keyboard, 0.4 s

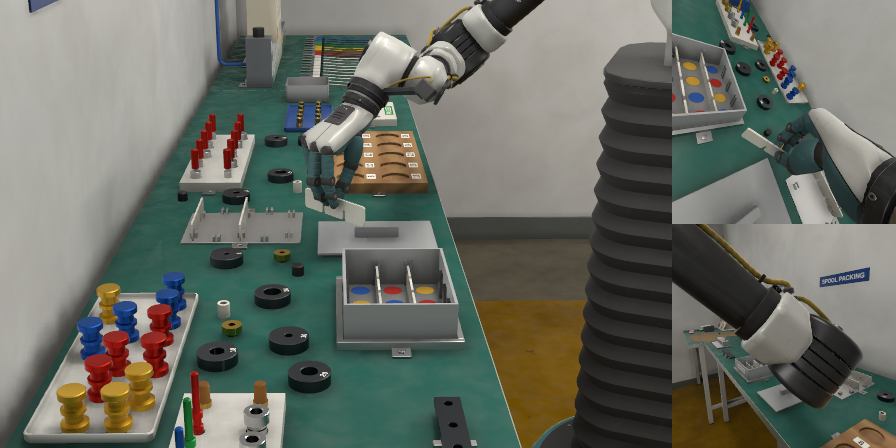R -6 452 1331, -7 100 -6, -73 -9 -67, 0, tips 15 40 124, 24 53 125, 7 53 125, -10 43 56, -22 42 51. Base. Camera 551, 0 35 94, 100 0 0

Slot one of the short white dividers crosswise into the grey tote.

> d29 r8 s52 q17
